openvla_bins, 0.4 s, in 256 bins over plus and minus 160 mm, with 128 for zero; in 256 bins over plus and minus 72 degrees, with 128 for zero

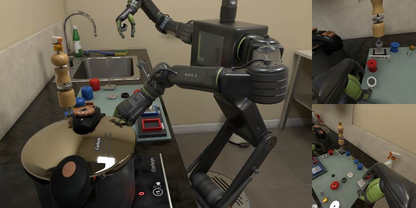R -140 -339 1166, 18 98 12, -89 22 -41, 20, tips 15 22 124, 15 71 126, 7 43 74, -10 40 66, -21 39 60. L -108 65 820, -22 70 68, 80 -27 54, 31, tips 15 -14 125, 15 -79 125, 6 -43 74, -10 -40 66, -21 -39 60. Base. Camera 487, 0 -90 -44

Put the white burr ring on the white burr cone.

123 110 140 128 129 129 53 128 128 128 128 128 128 128 128 128 128 128 128 128 128 128 124 130 131 128 128 128 84 128 128 128 128 128 128 128 128 128 128 128 128 128 128 128 128 128 128
